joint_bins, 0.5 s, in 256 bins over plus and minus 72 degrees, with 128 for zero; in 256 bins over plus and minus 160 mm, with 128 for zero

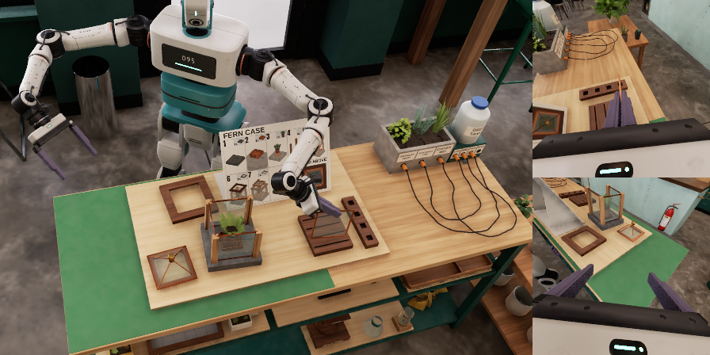R joints 80 59 -83 79 -47 62 -69, 564 -223 201, 20 76 -62, 97 -26 0, 128. L joints 95 60 -105 72 -127 109 125, 433 648 202, -32 71 -63, 89 44 5, 2. Torso joints 403. Base. Camera 1596 608 1600, -65 -12 -75, -30 95 11

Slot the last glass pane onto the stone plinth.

128 128 128 128 128 128 128 254 138 140 121 167 121 122 120 1 127 128 128 128
